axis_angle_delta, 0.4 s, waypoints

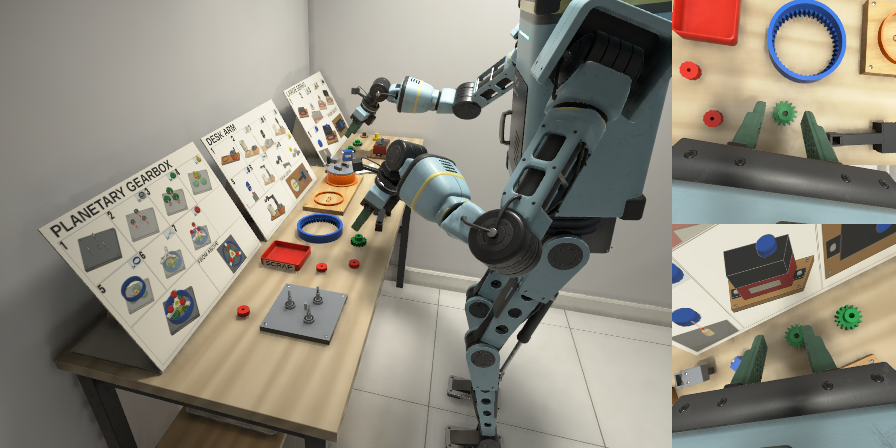R 599 -472 86, 53 -13 -84, -25 -97 0, 45. L 414 188 71, 48 -7 -87, -15 -99 0, 45. Base. Camera 234 1082 576, 23 -84 -49, -96 -27 0

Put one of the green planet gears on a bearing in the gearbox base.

right position: 0.0 0.0 0.0
left position: 0.0 -0.3 -0.2; rotation: -0.36 0.41 -0.83 0.7
base: 0.0 0.0 0.0
